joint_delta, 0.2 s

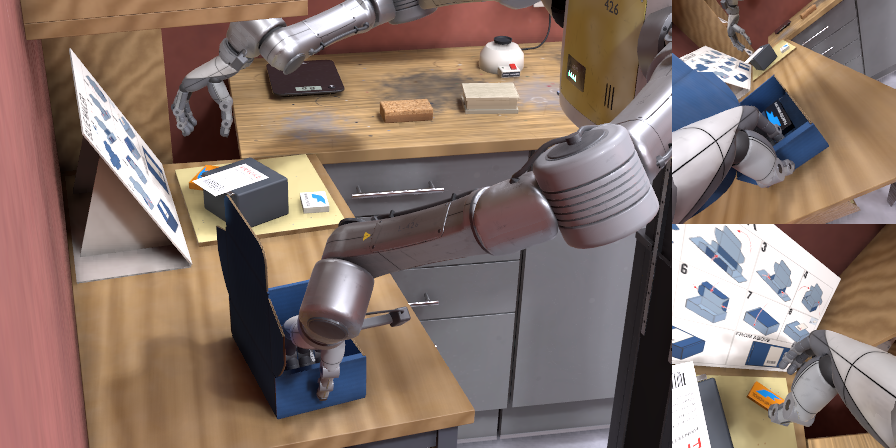R joints 27 68 -36 105 37 -72 72, 643 -501 132, -1 1 -100, 86 -51 -1, 56, tips 13 15 134, 25 87 135, 6 87 135, -12 87 131. L joints 72 58 -95 95 120 -33 -57, 610 207 36, 0 0 -100, -8 100 0, 4, tips 17 -42 133, 25 -61 135, 6 -62 134, -11 -62 130. Torso joints 863. Base. Camera 896 1332 911, -23 -85 -47, -96 27 -1

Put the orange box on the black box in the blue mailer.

R484486497454479533497499t500500500i500500500m500500500r500500500 L496495500495500500497496t493472487i497515494m500507497r500504499 B500500500
